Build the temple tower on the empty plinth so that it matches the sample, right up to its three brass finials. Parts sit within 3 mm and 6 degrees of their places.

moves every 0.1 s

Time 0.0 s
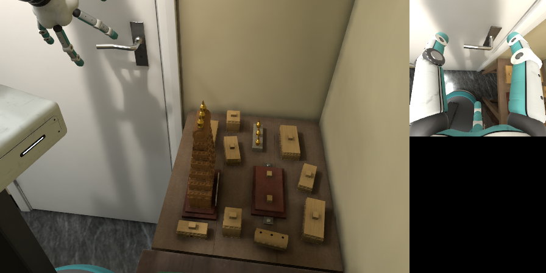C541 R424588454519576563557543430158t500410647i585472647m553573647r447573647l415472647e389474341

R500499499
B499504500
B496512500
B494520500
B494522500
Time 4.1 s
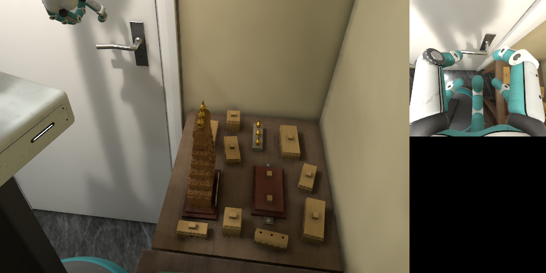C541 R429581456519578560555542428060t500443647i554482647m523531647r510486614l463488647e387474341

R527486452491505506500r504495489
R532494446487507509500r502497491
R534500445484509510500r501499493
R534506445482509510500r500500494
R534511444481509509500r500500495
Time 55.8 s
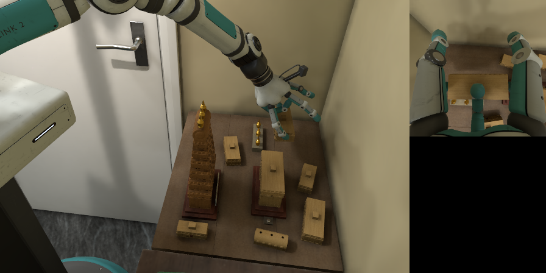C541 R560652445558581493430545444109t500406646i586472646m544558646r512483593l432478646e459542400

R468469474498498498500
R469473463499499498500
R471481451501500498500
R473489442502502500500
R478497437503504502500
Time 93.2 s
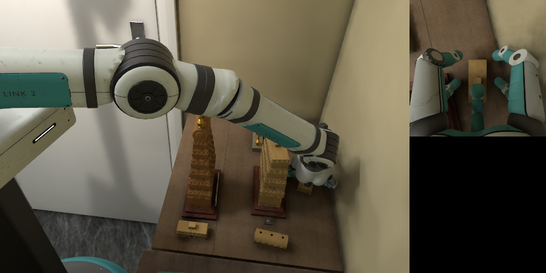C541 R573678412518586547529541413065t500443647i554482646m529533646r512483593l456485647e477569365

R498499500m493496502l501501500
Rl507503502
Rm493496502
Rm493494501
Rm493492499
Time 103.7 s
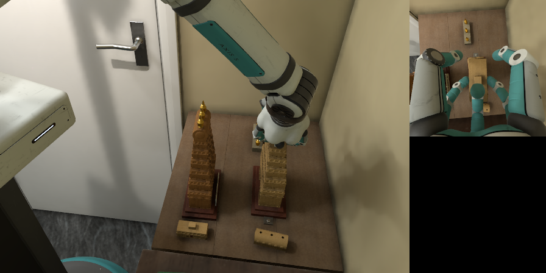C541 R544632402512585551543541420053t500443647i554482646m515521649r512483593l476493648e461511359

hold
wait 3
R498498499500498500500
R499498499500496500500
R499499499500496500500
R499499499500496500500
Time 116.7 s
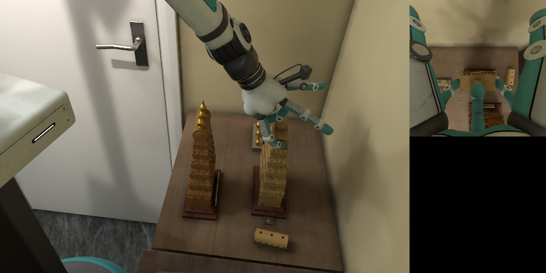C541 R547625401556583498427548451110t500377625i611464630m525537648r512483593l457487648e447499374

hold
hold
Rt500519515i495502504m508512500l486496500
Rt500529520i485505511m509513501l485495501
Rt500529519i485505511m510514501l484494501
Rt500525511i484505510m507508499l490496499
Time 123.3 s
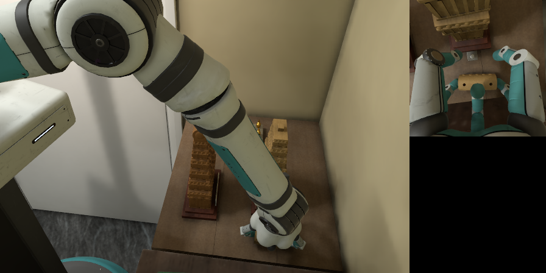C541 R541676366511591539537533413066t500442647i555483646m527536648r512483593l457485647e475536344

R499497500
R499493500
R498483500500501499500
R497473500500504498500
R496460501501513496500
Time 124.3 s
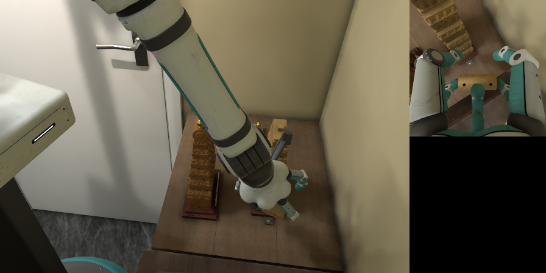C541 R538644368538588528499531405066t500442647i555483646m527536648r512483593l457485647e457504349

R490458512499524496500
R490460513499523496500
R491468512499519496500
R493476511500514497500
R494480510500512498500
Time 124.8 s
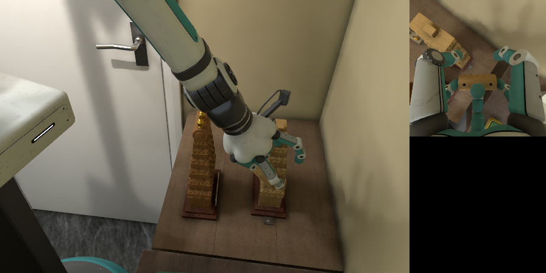C541 R534626374551585510465531411066t500442647i555483646m527536648r512483593l457485647e442491357

R494477511501513499500
R491470517502517500500
R489465525503521501500
R488465534506523503500
R490472540507522505500
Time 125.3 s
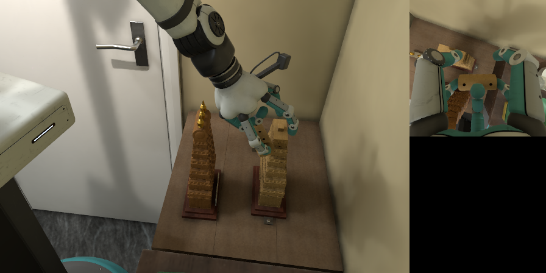C541 R530610385552585497439535429066t500442647i555483646m527536648r512483593l457485647e430484362

R496487545508520508500
R504501545508517510500
R514513530506512508500
R520517513503508504500
R515512501
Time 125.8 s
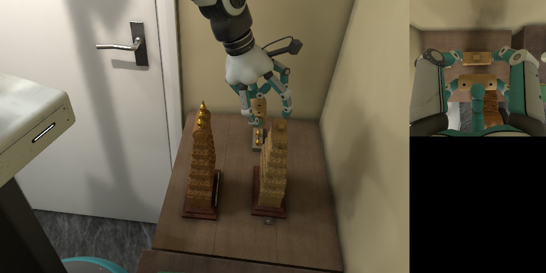C541 R534612403539592494418532453066t500442647i555483646m527536648r512483593l457485647e438491371

R507504499501501500500
R501499499
hold
R499499499
hold
hold
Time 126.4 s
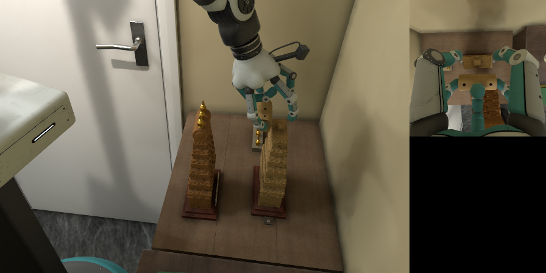C541 R537614403539592494417532454066t500442647i555483646m527536648r512483593l457485647e440493372

hold
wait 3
R508499498500500499500
R517500497499499498500
R519501497499499497500
R515501497
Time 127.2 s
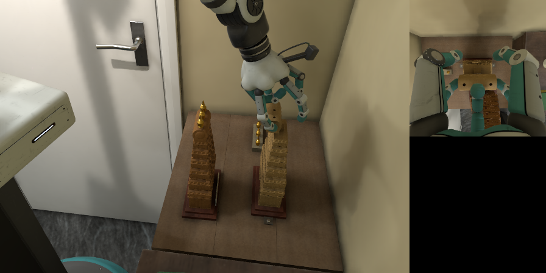C541 R542614402541591493418533453066t500442647i555483646m527536648r512483593l457485647e443495372

R511500497500499498500
R508501498
R504501499
R501501500
R499501500
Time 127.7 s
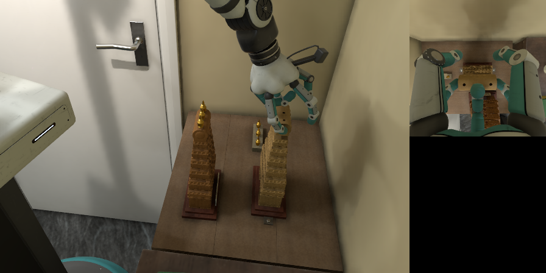C541 R547615401542590494419534452066t500442647i555483646m527536648r512483593l457485647e445497372

R499501499
R498502499
R498504499
R498505500
R499507500
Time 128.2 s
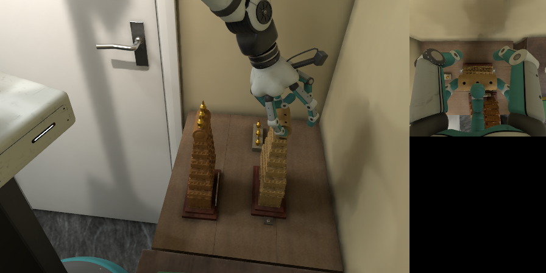C541 R547617401542590494419534452066t500442647i555483646m527536648r512483593l457485647e446498373

hold
R499500499
hold
hold
Rt500488500i512496500m507509500l489496500
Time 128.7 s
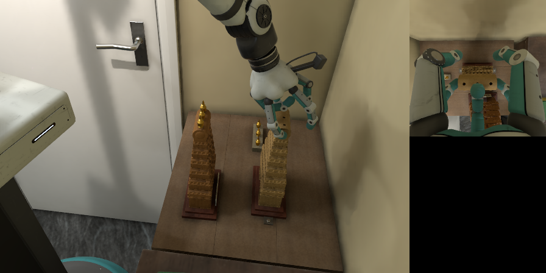C541 R547619401542590494419534452066t500442647i555483646m527536648r512483593l457485647e447499373

Rt500492502i509497501m509512500l486495500
Rt500493502i508497501m510513501l485495501
Rt500495502i505498501m507510499l488496499
Rt500493501i505498501m501502499l498500499
Rt500492500i505498501m498499499l502502499
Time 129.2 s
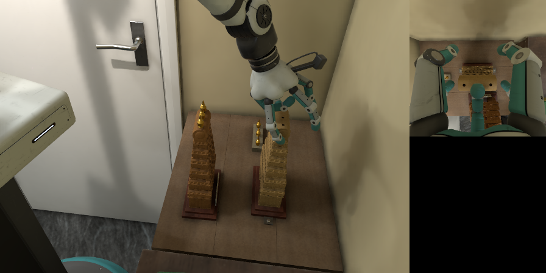C541 R547619401542590494419534452085t500430649i566478648m536549647r512483593l441480647e447499373

Rt500491500i505498501l504502500
Rt500492500i506498501m498498500
Rt500492500i506498500l502501500
Rt500492499i507498500
Rt500491498i507498499
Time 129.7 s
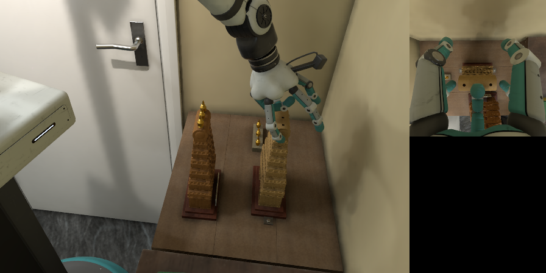C541 R547619401542590494419534452091t500417649i575475649m534546647r512483593l445482647e447499373

Rt500490497i507498499
Ri507498499
R498496500i506498499
R498491500i504499499
R497480502t500499500
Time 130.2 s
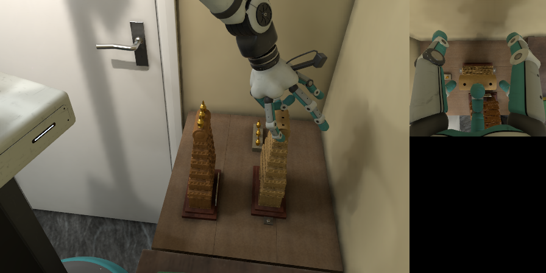C541 R547617402542590494419534452098t500407646i585472647m534546647r512483593l446482647e446498373

R494472507
R485474524499498497500
R477484540499496495500
R476500546499496493500
R479514542499496493500
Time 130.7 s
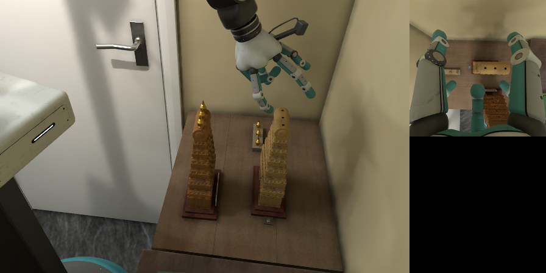C541 R539608416548587495424539448098t500406646i586472647m534546647r512483593l446482647e438494377

R483521534500496493500
R486523527500496494500
R489522520500496494500
R491521516500497494500
R492521514500497493500
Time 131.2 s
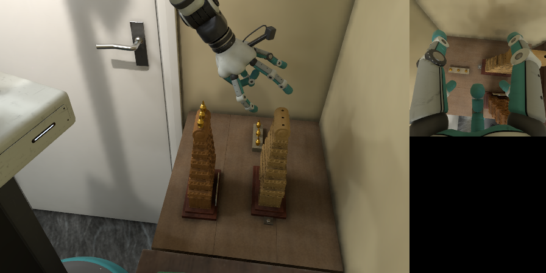C541 R533620430558581497432547443098t500406646i586472647m534546647r512483593l446482647e438499386

R492521513500497493500
R493521511500497494500
R493520510501497494500
R493523509501497493500
R493525509501497493500
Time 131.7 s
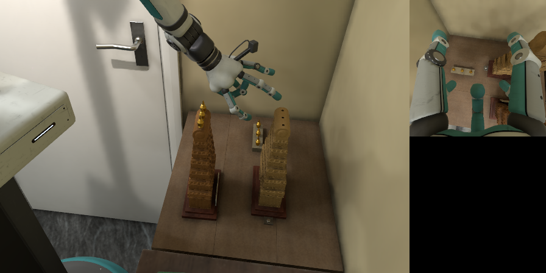C541 R530632437568574501442554440098t500406646i586472647m534546647r512483593l446482647e441506394

R494528510500497492500
R494533509501497491500
R493540509501496490500
R494545508501496491500
R498541505501497493500
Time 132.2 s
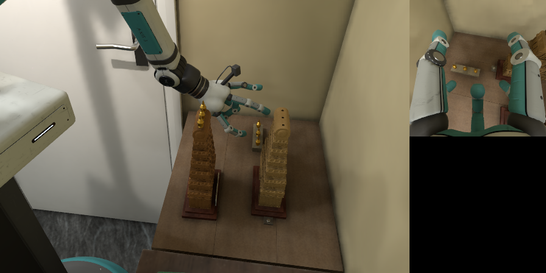C541 R528652442578562506454563437098t500406646i586472647m534546647r512483593l446482647e445522404

R501532503
R502519501501499498500
R501508500
R500502499
hold
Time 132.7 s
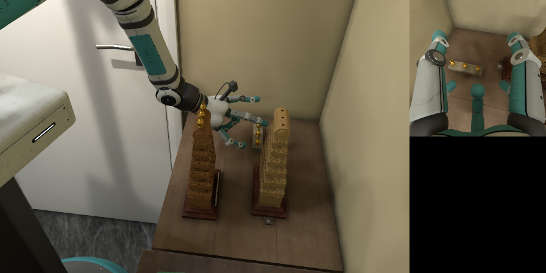C541 R529662443580559508458565437098t500406646i586472647m534546647r512483593l446482647e448532407

hold
hold
Rm492489500l512504500
Rm495493503l508502503
Rm495493503l507502503
Rm495493502l508503502
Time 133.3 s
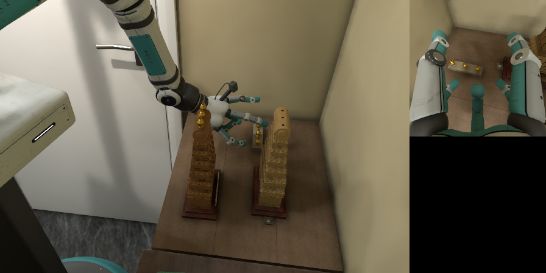C541 R529662443580559508458565437092t500406646i586472647m529539650r512483593l453485649e448532407

Rm493490500l511504500
Rm492489499l512504499
Rm492489498l512504499
Rm492490498l512504499
Rm492490498l511504499
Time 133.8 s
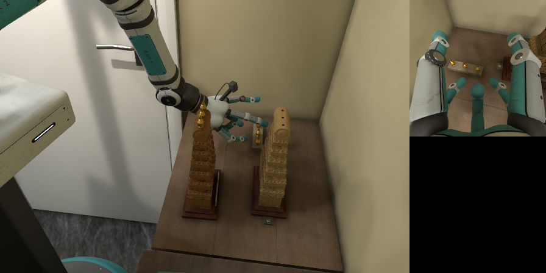C541 R529662443580559508458565437080t500407646i586472647m518524648r512483593l470490649e448532407

Rm494492498l511503498
hold
hold
R507505499l502501499
R514512500
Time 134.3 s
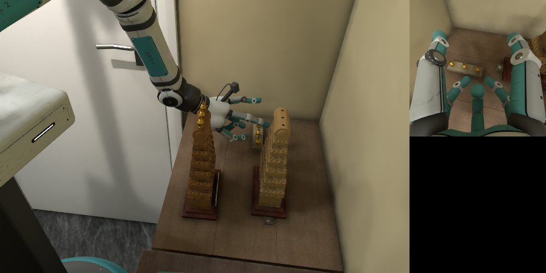C541 R531663443580559508458565437075t500407646i586472647m513518647r512483593l479493647e449533407

R521519501
R524522502
R520522501
R513518500
R506511499
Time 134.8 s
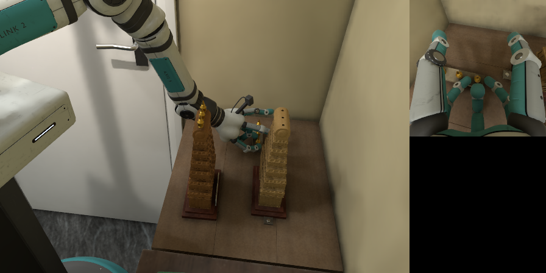C541 R541674444580560508458565437075t500407646i586472647m513518647r512483593l479493646e454546407

R502505499
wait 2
R499499500
hold
Rm496494500l507502500
hold
Rm496494500l507502500
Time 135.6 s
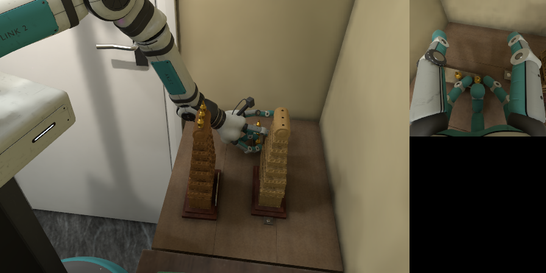C541 R541675444580559508458565437072t500407646i586472647m511515647r512483593l483494647e455548407

Rm496495500l506502500
hold
hold
Rm497496499l505502499
Rm496495497l506503497
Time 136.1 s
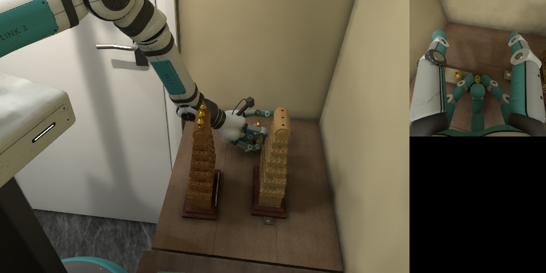C541 R541675444580559508458565437070t500407646i586472647m509511648r512483593l487495648e455548407

Rm495493496l508504496
Rm493493494l509505494
hold
Rm492494494
hold
